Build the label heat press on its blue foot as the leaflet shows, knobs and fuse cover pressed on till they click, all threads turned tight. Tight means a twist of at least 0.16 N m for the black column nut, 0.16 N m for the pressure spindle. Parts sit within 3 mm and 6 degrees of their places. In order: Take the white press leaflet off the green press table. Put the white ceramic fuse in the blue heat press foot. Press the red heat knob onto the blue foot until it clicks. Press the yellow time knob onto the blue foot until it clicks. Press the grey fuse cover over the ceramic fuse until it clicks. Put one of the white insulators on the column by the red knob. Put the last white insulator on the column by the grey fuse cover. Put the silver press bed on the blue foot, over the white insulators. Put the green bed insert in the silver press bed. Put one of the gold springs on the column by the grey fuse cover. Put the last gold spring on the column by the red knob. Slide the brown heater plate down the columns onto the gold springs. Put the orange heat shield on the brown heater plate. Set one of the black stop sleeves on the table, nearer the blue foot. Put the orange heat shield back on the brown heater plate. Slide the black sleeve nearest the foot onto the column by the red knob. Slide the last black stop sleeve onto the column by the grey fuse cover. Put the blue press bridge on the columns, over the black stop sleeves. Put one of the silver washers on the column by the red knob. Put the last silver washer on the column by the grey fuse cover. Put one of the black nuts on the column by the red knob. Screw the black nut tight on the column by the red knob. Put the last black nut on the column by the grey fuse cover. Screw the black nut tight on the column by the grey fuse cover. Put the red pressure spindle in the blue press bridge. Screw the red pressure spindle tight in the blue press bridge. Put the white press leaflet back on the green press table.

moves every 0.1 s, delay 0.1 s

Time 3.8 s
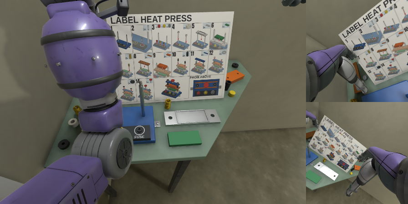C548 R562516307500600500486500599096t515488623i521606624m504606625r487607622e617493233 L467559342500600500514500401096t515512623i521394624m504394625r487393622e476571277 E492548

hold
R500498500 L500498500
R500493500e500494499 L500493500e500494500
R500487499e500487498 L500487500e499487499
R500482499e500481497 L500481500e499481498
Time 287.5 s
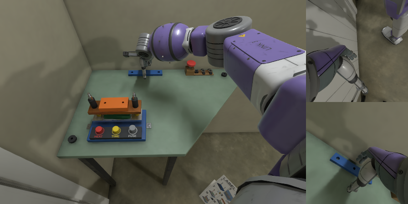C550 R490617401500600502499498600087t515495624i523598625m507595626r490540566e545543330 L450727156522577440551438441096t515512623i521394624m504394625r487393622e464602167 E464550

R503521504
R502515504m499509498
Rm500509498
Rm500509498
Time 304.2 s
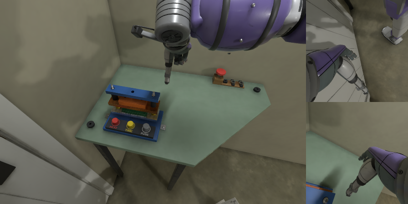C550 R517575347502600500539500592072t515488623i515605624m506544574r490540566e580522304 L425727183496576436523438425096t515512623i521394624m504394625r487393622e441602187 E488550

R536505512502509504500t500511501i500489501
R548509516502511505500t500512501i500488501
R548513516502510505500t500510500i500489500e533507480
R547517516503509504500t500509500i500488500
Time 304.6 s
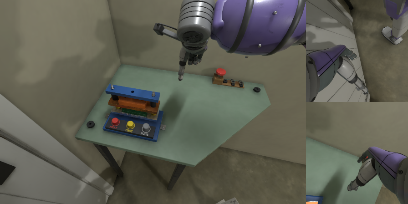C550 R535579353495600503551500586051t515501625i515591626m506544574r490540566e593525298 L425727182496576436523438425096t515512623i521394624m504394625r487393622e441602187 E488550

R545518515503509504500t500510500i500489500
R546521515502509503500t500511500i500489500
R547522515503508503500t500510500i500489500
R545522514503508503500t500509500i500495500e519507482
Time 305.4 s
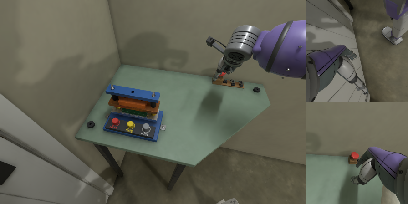C550 R571596365488599511569500572021t515521624i515569625m506543574r490540566e607532285 L425727182496576436523438425096t515512623i521394624m504394625r487393622e441602187 E488550

R545523514503508503500t500502500i500502500r500500501e506507492
R545525514503509502500i500501500e502508497
R543523514504509502500e500508499
R542522514504508502500e499508500
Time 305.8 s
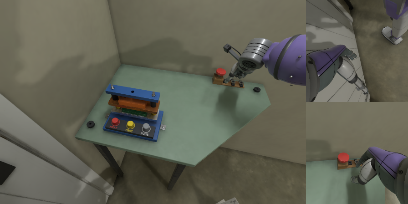C550 R590607371486598517577500563020t515522624i515571625m506543574r490540566e609536282 L425727183496576436523438425096t515512623i521394624m504394625r487393622e441602187 E488550

R541521513504508503500e498509501
R535517511503508502500e496508503
R529513509503507501500e495507504
R516507506502504501500
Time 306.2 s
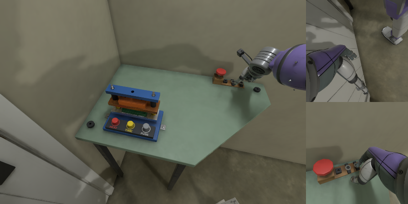C550 R607615377485596524585500553020t515522624i515571626m506543574r490540566e607540283 L425727182496576436523438425096t515512623i521394624m504394625r487393622e441602187 E488550

hold
hold
R500500500
R500501501
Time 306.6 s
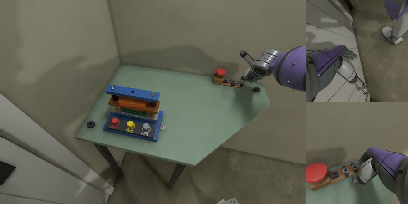C550 R609616377484596525585500552020t515522624i515571626m506543574r490540566e607540284 L425727183496576436523438425096t515512623i521394624m504394625r487393622e441602187 E488550

R494505513500504500500
R487510526500508500500
R486516524500507500500
R493518510
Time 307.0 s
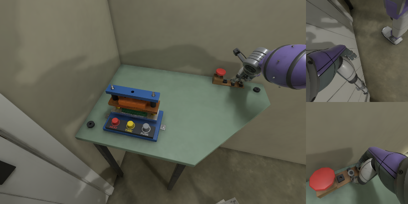C550 R606619384486596526589501546020t515522624i515571626m506543574r490540566e601543289 L425727183496576436523438425096t515512623i521394624m504394625r487393622e441602187 E488550

R499513501
hold
hold
Rt500501500i500498500
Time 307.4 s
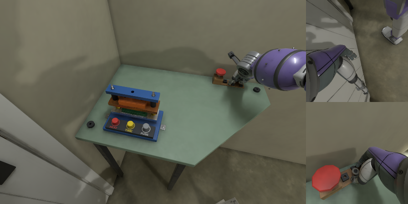C550 R605623385486596526589500545020t515522624i515571626m506543574r490540566e596546293 L425727183496576436523438425096t515512623i521394624m504394625r487393622e441602187 E488550

Rt500505500i500495500
Ri500495500
Rt500505500i500494500
Rt500501500i500498500
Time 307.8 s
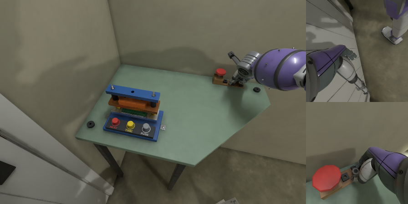C550 R605623385486596526589500545014t515526624i515567626m506543574r490540566e597546293 L425727183496576436523438425096t515512623i521394624m504394625r487393622e441602187 E488550

Rt500504499i500495499m500500499r500500499
Rt501508498i501491497m500500497r500500497
Rt500505499i500494498
Rt500504499i500495499m500500497r500500497
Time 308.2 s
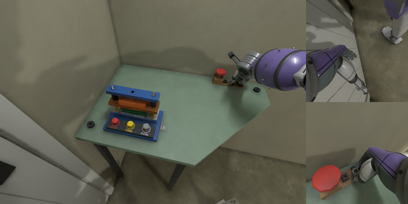C550 R605623385487596526589500545009t515529624i515563625m506544572r490540564e597546293 L425727183496576436523438425096t515512623i521394624m504394625r487393622e441602187 E488550

Rt500505499m500500497r500500497
Ri501495499m500500497r500500497
Ri501494498m500500497r500500497
R499494499500499500500t501506499i501493498m500500497
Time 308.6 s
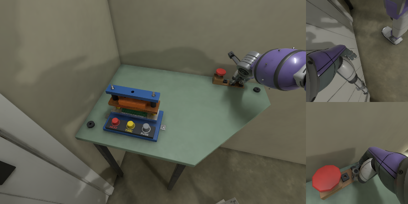C550 R605623385487596526589500545009t515529624i515564625m506544568r490540561e597546293 L425727183496576436523438425096t515512623i521394624m504394625r487393622e441602187 E488550

R498487497500498500500m500500497r500501498
R494482492500494500500m500501498
R489483487500489500500
R481481483500485500500t501507498m500501499r500501499e522483482
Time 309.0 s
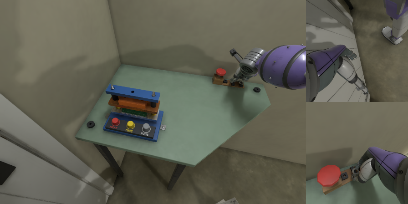C550 R602617382485596525585500553010t515529624i515563625m506544565r490541559e603542288 L425727183496576436523438425096t515512623i521394624m504394625r487393622e441602187 E488550

R472477479500482500500r500501498
R463473477500481500500t501508498i501493498m500500499
R458473479499481500500m500500499r500501498
R454475481499481500500
